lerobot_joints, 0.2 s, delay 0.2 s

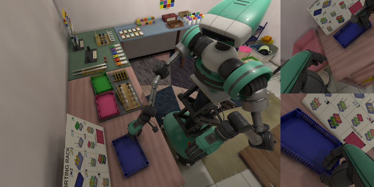R joints 64 -2 -72 61 21 -68 58, 594 104 48, 0 -1 -100, 99 10 0, 16, tips 15 31 124, 24 63 126, 7 62 125, -10 40 66, -21 39 60. L joints -4 38 35 144 52 -102 14, 357 345 233, 0 0 -100, -100 0 0, 96, tips 15 12 123, 21 -106 124, 4 -106 125, -13 -107 122, -28 -104 102. Torso joints 246. Base. Camera 668 486 907, -20 -62 -76, -94 35 -4
{"right_j1.pos": 64.3, "right_j2.pos": -1.7, "right_j3.pos": -71.6, "right_j4.pos": 61.1, "right_j5.pos": 21.3, "right_j6.pos": -67.7, "right_j7.pos": 58.1, "right_grip.pos": 17, "right_thumb_x.pos": 15.2, "right_thumb_y.pos": 31.2, "right_thumb_z.pos": 124.3, "right_index_x.pos": 23.6, "right_index_y.pos": 62.6, "right_index_z.pos": 125.5, "right_middle_x.pos": 6.5, "right_middle_y.pos": 62.0, "right_middle_z.pos": 125.4, "right_ring_x.pos": -10.1, "right_ring_y.pos": 40.1, "right_ring_z.pos": 66.2, "right_little_x.pos": -21.3, "right_little_y.pos": 39.2, "right_little_z.pos": 59.9, "left_j1.pos": -4.2, "left_j2.pos": 38.4, "left_j3.pos": 35.2, "left_j4.pos": 144.1, "left_j5.pos": 51.6, "left_j6.pos": -101.9, "left_j7.pos": 14.2, "left_grip.pos": 100, "left_thumb_x.pos": 15.0, "left_thumb_y.pos": 12.0, "left_thumb_z.pos": 123.1, "left_index_x.pos": 21.1, "left_index_y.pos": -105.7, "left_index_z.pos": 124.2, "left_middle_x.pos": 4.0, "left_middle_y.pos": -106.2, "left_middle_z.pos": 125.3, "left_ring_x.pos": -12.5, "left_ring_y.pos": -106.9, "left_ring_z.pos": 121.5, "left_little_x.pos": -28.1, "left_little_y.pos": -104.4, "left_little_z.pos": 102.2, "t1.pos": 246.2, "forward.pos": 0.0, "left.pos": 0.0, "turn_left.pos": 0.0}

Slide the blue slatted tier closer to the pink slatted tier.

{"right_j1.pos": 65.2, "right_j2.pos": -1.8, "right_j3.pos": -76.1, "right_j4.pos": 58.6, "right_j5.pos": 23.2, "right_j6.pos": -64.2, "right_j7.pos": 60.8, "right_grip.pos": 17, "right_thumb_x.pos": 15.3, "right_thumb_y.pos": 31.2, "right_thumb_z.pos": 124.4, "right_index_x.pos": 23.7, "right_index_y.pos": 62.8, "right_index_z.pos": 125.6, "right_middle_x.pos": 6.5, "right_middle_y.pos": 61.7, "right_middle_z.pos": 125.3, "right_ring_x.pos": -10.2, "right_ring_y.pos": 40.0, "right_ring_z.pos": 66.8, "right_little_x.pos": -20.5, "right_little_y.pos": 38.8, "right_little_z.pos": 59.9, "left_j1.pos": -4.2, "left_j2.pos": 38.4, "left_j3.pos": 35.2, "left_j4.pos": 144.1, "left_j5.pos": 51.6, "left_j6.pos": -101.9, "left_j7.pos": 14.2, "left_grip.pos": 100, "left_thumb_x.pos": 15.0, "left_thumb_y.pos": 12.0, "left_thumb_z.pos": 123.1, "left_index_x.pos": 21.1, "left_index_y.pos": -105.7, "left_index_z.pos": 124.2, "left_middle_x.pos": 4.0, "left_middle_y.pos": -106.2, "left_middle_z.pos": 125.3, "left_ring_x.pos": -12.5, "left_ring_y.pos": -106.9, "left_ring_z.pos": 121.5, "left_little_x.pos": -28.1, "left_little_y.pos": -104.4, "left_little_z.pos": 102.2, "t1.pos": 246.6, "forward.pos": 0.1, "left.pos": 0.2, "turn_left.pos": 0.0}
